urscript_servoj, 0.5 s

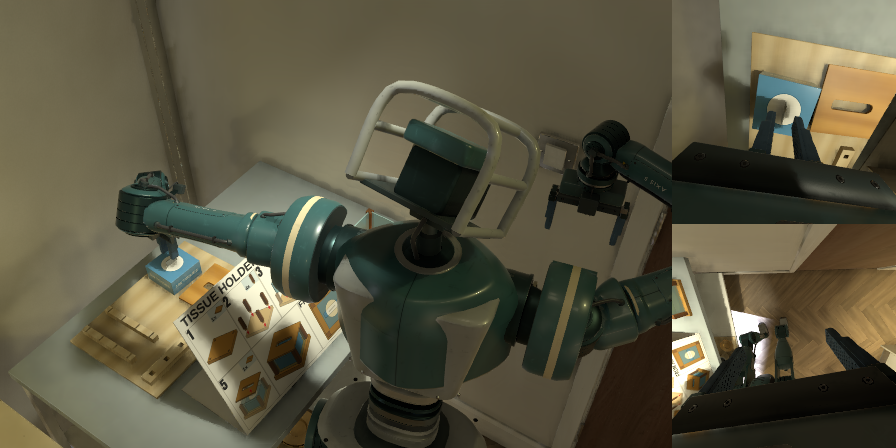R joints 113 56 -92 121 -70 98 -113, 361 -209 1132, 0 0 -100, 0 -100 0, 110. L joints 72 98 -108 71 105 -58 -47, 232 691 858, 0 0 -100, -27 -96 0, 24. Torso joints 443. Base. Camera -733 -196 2117, 66 30 -69, 39 -92 -3
servoj([1.9792, 0.9706, -1.6087, 2.1150, -1.2165, 1.7052, -1.9772]) # right
rq_move(0) # right
servoj([1.2648, 1.7167, -1.8798, 1.2444, 1.8411, -1.0123, -0.8283]) # left
rq_move(200) # left
set_torso([0.443])
set_base([0.000, 0.000, 0.0000])

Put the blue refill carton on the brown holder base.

servoj([1.2296, 1.6639, -1.9434, 1.1964, 1.9124, -0.9309, -0.8589]) # left
set_base([0.000, 0.000, 0.0003])
